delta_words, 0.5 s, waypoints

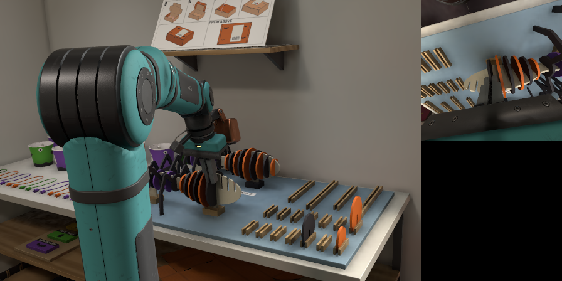R -18 356 1120, 14 97 22, -84 0 54, 4. Camera 475, -1 22 97, 100 6 0

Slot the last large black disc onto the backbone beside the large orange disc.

R right 1 near 1 tipaway 0 open 15
